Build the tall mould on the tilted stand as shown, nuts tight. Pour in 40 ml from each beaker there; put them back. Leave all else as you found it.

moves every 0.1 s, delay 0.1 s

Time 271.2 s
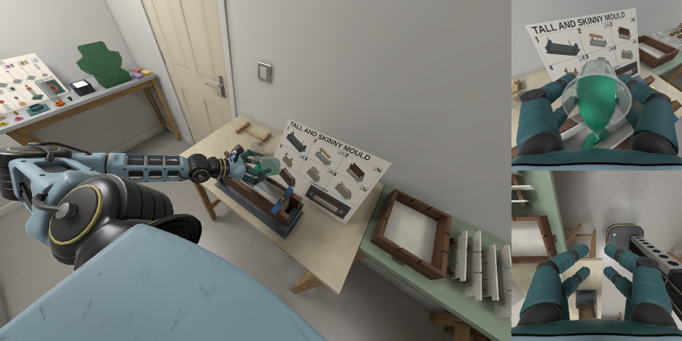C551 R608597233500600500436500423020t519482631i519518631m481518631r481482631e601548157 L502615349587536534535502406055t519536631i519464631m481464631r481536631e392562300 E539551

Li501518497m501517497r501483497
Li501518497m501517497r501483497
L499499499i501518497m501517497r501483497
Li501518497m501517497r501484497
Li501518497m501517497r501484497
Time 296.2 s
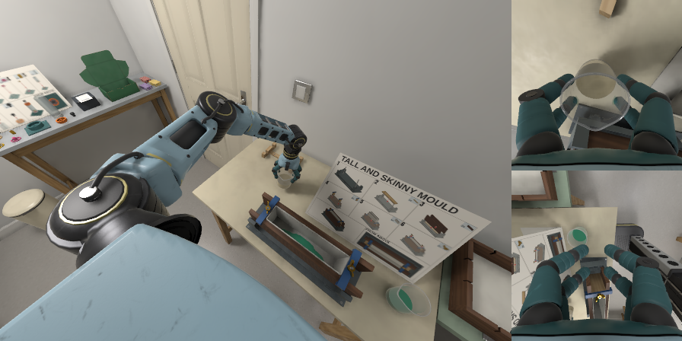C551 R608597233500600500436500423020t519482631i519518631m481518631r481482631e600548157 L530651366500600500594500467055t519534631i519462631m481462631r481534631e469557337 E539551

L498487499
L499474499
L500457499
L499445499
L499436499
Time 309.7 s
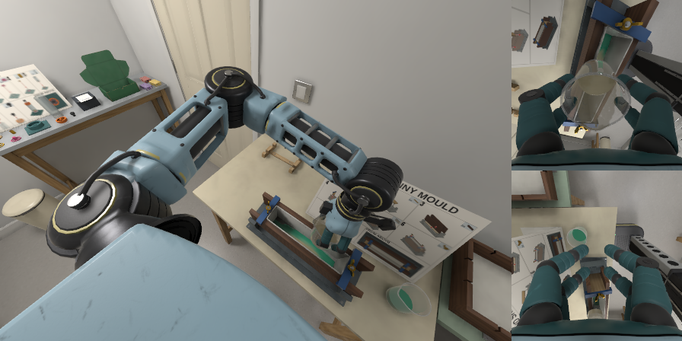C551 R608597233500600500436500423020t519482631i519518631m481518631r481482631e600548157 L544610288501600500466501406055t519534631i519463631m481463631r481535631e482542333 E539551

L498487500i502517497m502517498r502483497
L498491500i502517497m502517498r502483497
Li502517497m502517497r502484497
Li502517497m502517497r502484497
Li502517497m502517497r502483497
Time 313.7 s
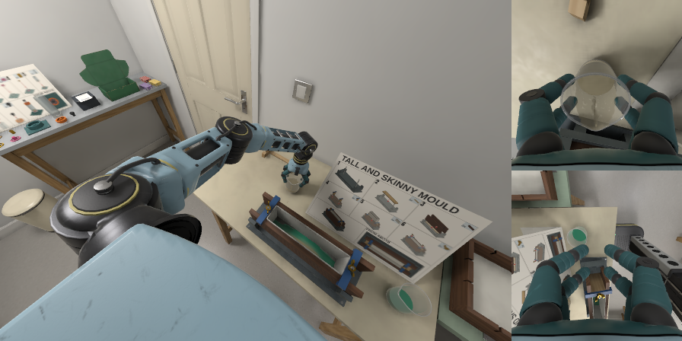C551 R608597233500600500436500423020t519482631i519518631m481518631r481482631e600548157 L540657364500600500594500467055t518535631i519463631m481463631r481535631e479569331 E539551

Li501517497m501516498r501483497
Li501517497m501516498r501483497
Li501517497m501516498r501483497
Li501517497m501516498r501483497
Li501517497m501516498r501483497
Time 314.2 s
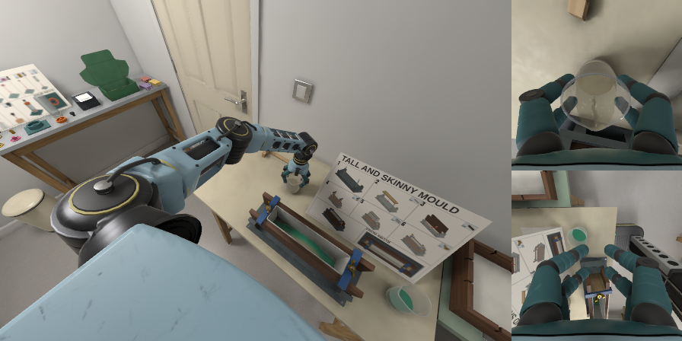C551 R608597233500600500436500423020t519482631i519518631m481518631r481482631e600548157 L540657364500600500594500467055t518535631i519463631m481463631r481535631e479569331 E539551

Lt500490499i501517497m501516498r501483497
Li501517497m501516498r501483497
Li501516497m501516498r501483497
Li501516497m501516498r501483497
Li501517497m501516498r501483497
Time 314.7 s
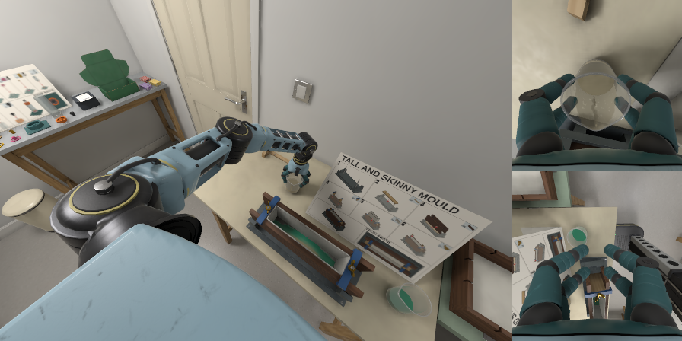C551 R608597233500600500436500423020t519482631i519518631m481518631r481482631e600548157 L540657364500600500594500467055t518535631i519463631m481463631r481535631e479569331 E539551

L499502501i501517498m501516498r501483497
L499506502i501517498m501516498r501483497
L499508502i501517498m501516498r501483497
L499508502i501517497m501516498r501483497
Li501517497m501516498r501483497
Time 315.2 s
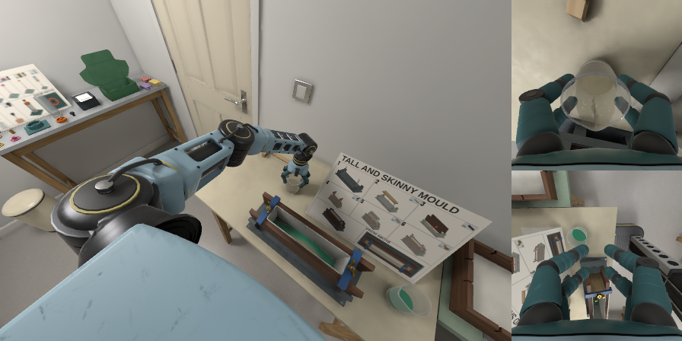C551 R608597233500600500436500423020t519482631i519518631m481518631r481482631e600548157 L541660365500600500594500467055t518535631i519463631m481463631r481535631e481571329 E539551

Li501517497m501516498r501483497
Li501517497m501516498r501483497
Li501517498m501516498r501483497
Li501517498m501516498r501483497
Li501517497m501516498r501483497
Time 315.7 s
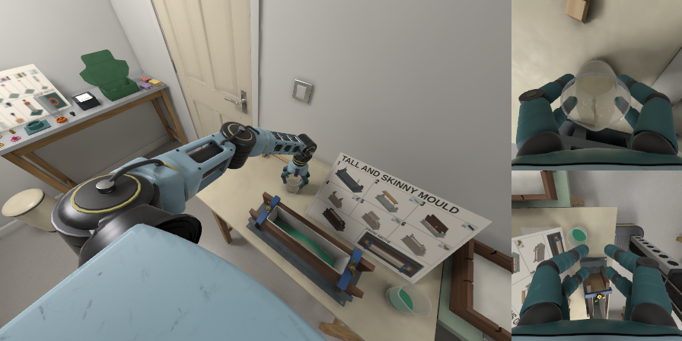C551 R608597233500600500436500423020t519482631i519518631m481518631r481482631e600548157 L541660365500600500594500466055t518535631i519463631m481463631r481535631e482572329 E539551

Li501517497m501516498r501483497
L498500499500499500500t500493500i501511499m501511499r501489499
Lt500498500i500503500m500503500r500497500
Lt500502500i500498500m500498500r500502500
Lt500504500i500496500m500496500r500504500
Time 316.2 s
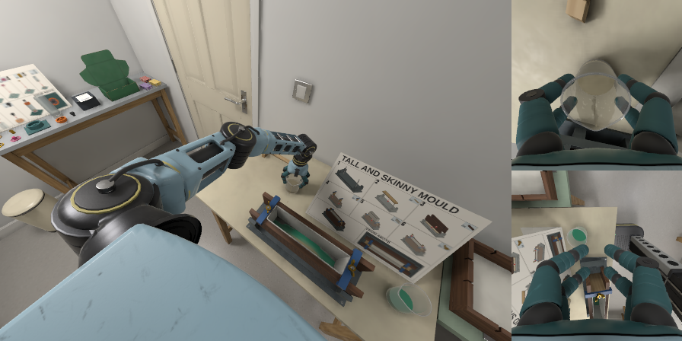C551 R608597233500600500436500423020t519482631i519518631m481518631r481482631e600548157 L541660365500600500594500467058t519536631i519462631m481462631r481536631e482572329 E539551

Lt500507500i500494500m500493500r500507500
Lt500517500i500484500m500484500r500517500
Lt500513500i500488500m500489500r500513500
Lt500508500i500492500m500493500
Li500498500
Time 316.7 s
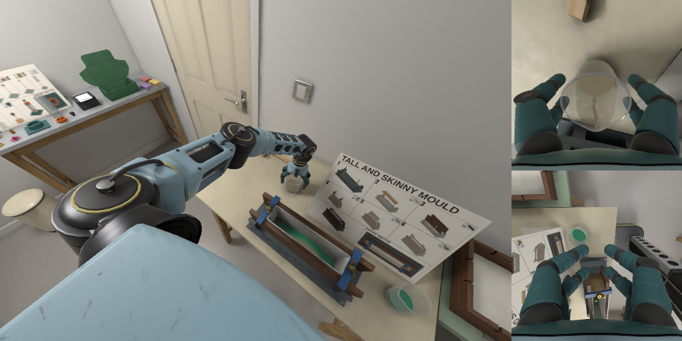C551 R608597233500600500436500423020t519482631i519518631m481518631r481482631e600548157 L541661365500600500595500467085t519551631i519449631m481449631r481550632e482572329 E539551

hold
hold
hold
Rt500492500i500508500m500508500r500492500 L499489499
Rt500480500i500520500m500520500r500480500 L499478499
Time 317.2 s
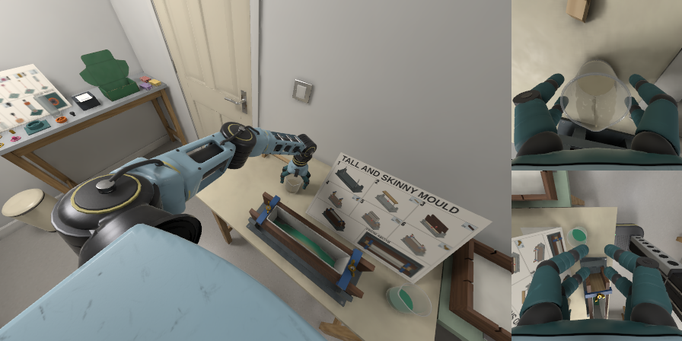C551 R608597233500600500436500423020t519482631i519518631m481518631r481482631e600548157 L541660365500600500595500467087t519551631i519448631m481449631r481551631e482572329 E539551

Rt500469500i500531500m500531500r500469500 L499463499
Rt500474500i500527500m500527500r500473500 L498452500
L498441499e483464514
Rm500508499r500492499 L498433500
L498428499
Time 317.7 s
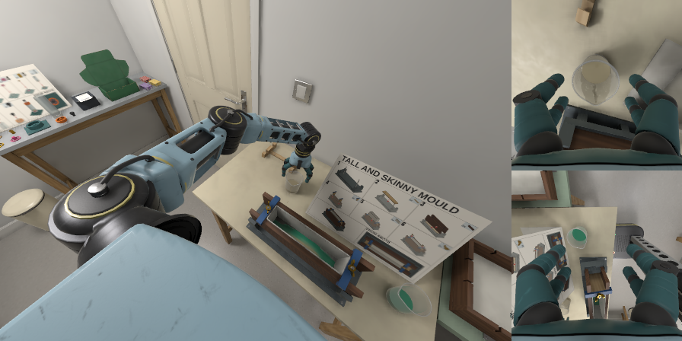C551 R608597233500600500436500423084t519449631i519550631m481550632r481450632e600548157 L541642365500600501594500467087t519551631i519448631m481449631r481551631e475561335 E539551

L498426499
L498427499
L498431500
L498441499
L498454500
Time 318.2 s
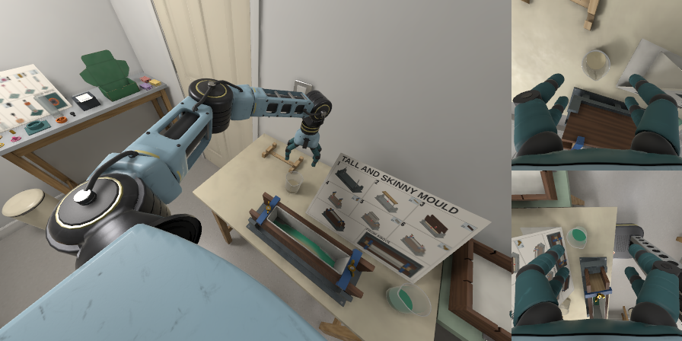C551 R608597233500600500436500423086t519449631i519551631m481551631r481449631e600548157 L541616365501600501594500467087t519551631i519448631m481449631r481551631e470548337 E539551

L498470499
hold
hold
hold
hold
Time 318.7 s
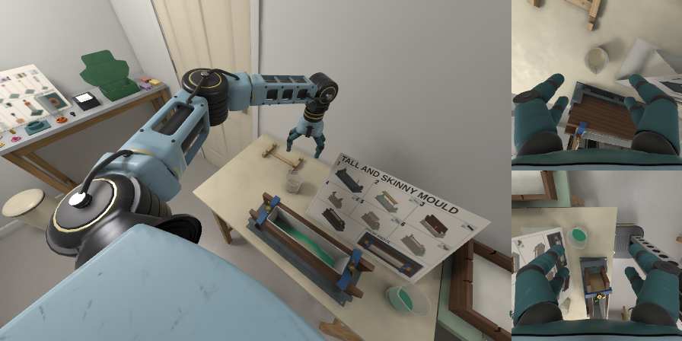C551 R608597233500600500436500423086t519449631i519551631m481551631r481449631e600548157 L541608365500600500594500467087t519551631i519448631m481449631r481551631e469545337 E539551

hold
hold
hold
hold
hold
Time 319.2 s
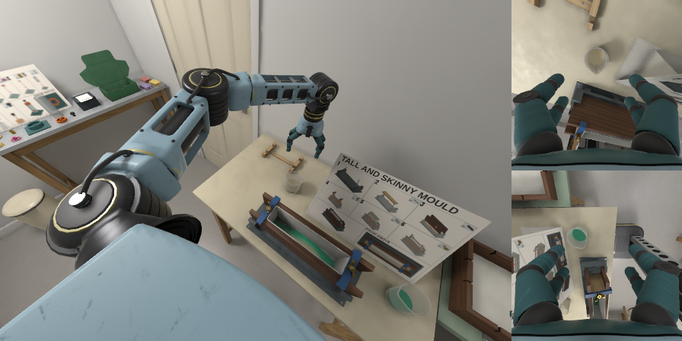C551 R608597233500600500436500423086t519449631i519551631m481551631r481449631e600548157 L541608365500600500594500467087t519551631i519448631m481449631r481551631e469545337 E539551

hold
hold
hold
hold
L499499500
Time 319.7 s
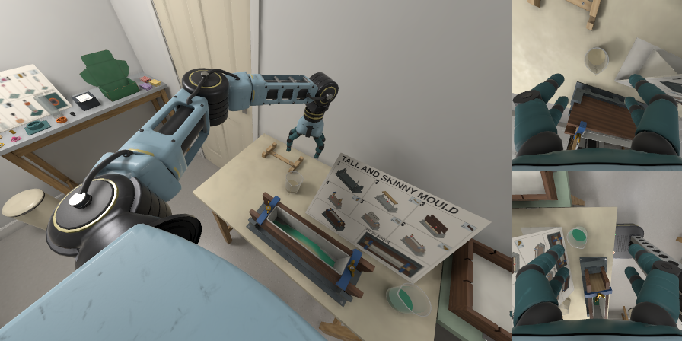C551 R608597233500600500436500423086t519449631i519551631m481551631r481449631e600548157 L541608365500600500594500467087t519551631i519448631m481449631r481551631e469545337 E539551

hold
hold
hold
hold
hold
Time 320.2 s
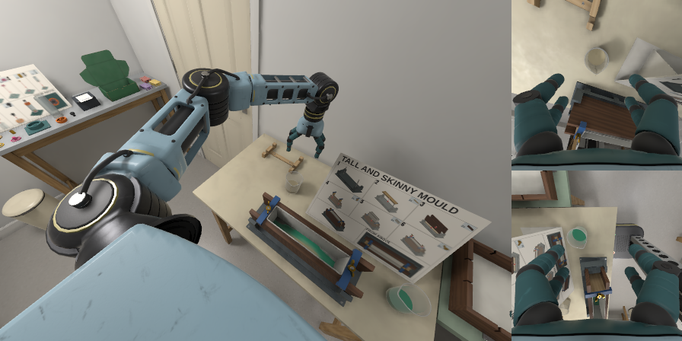C551 R608597233500600500436500423086t519449631i519551631m481551631r481449631e600548157 L541608365500600500594500467087t519551631i519448631m481449631r481551631e469545337 E539551

done
